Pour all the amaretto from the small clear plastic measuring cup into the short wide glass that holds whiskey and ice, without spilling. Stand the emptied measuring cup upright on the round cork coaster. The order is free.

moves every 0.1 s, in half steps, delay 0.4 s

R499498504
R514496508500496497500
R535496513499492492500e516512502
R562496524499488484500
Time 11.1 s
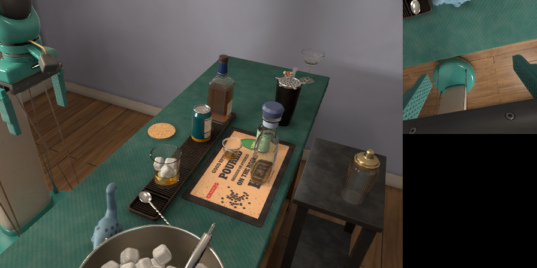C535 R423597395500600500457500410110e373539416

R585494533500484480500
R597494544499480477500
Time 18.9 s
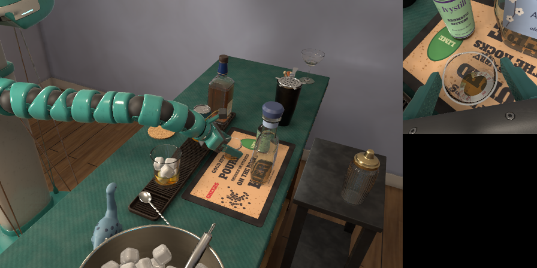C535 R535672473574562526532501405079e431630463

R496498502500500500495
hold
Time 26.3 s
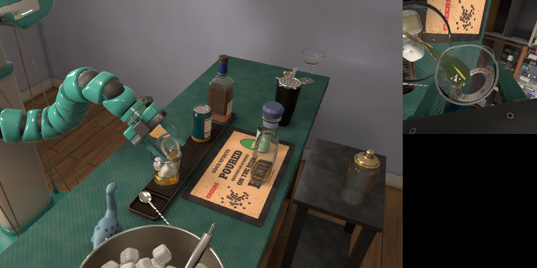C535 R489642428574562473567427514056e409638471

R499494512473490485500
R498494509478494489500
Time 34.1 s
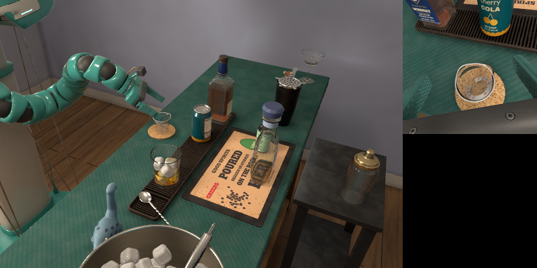C535 R473657507578562504505501400110e391647536

hold
hold
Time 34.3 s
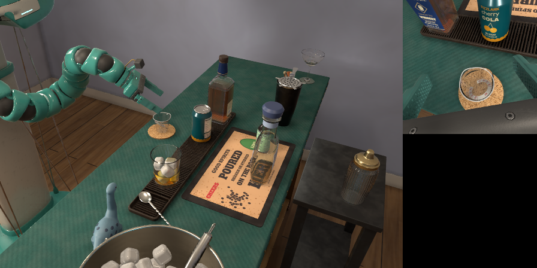C535 R472650507578562504505501400110e393644537

hold
hold
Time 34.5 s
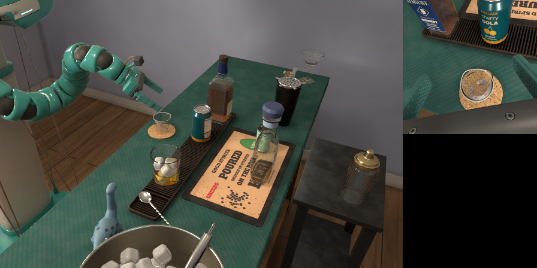C535 R472648507578562504505501400110e393642537

hold
hold
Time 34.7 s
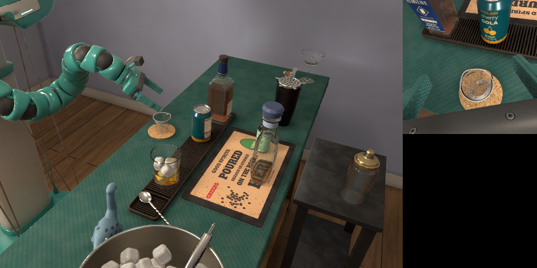C535 R472648507578562504505501400110e393642537

hold
hold
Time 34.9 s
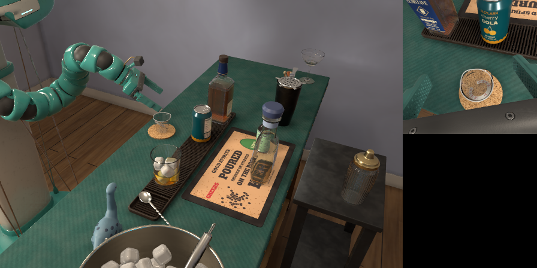C535 R472648507578562504505501400110e393642537

hold
hold
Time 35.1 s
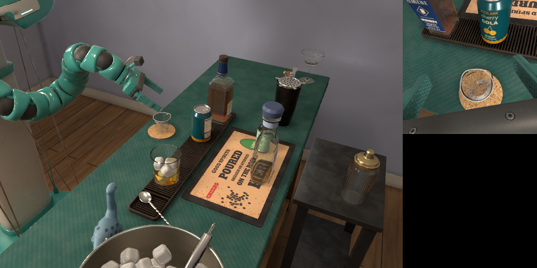C535 R472648507578562504505501400110e393642537

hold
hold
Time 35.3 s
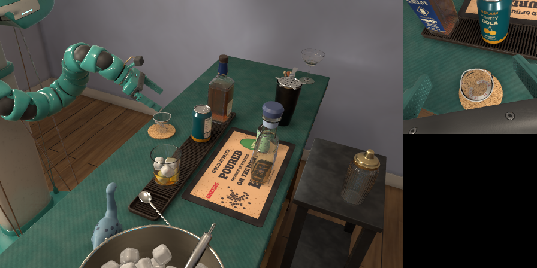C535 R472648507578562504505501400110e393642537

hold
hold
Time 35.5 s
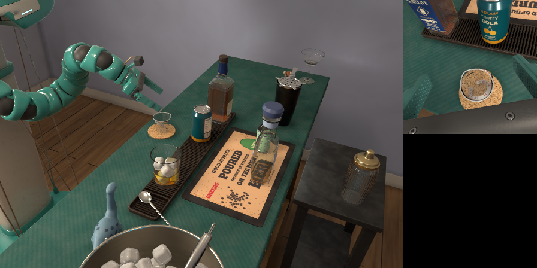C535 R472648507578562504505501400110e393642537

hold
hold
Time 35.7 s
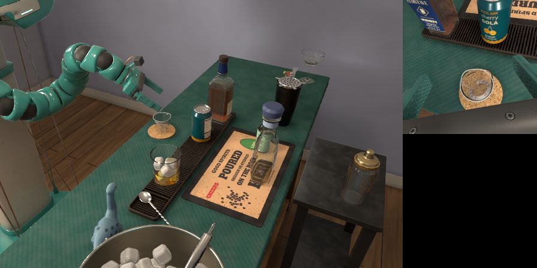C535 R472648507578562504505501400110e393642537

hold
hold
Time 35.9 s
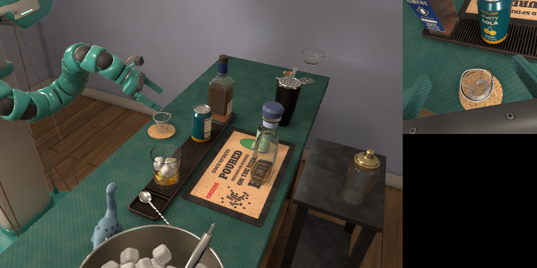C535 R472648507578562504505501400110e393642537

hold
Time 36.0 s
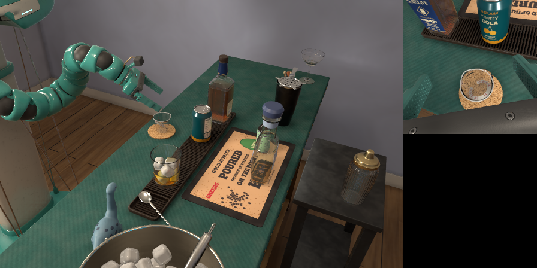C535 R472648507578562504505501400110e393642537

Re494492501
done
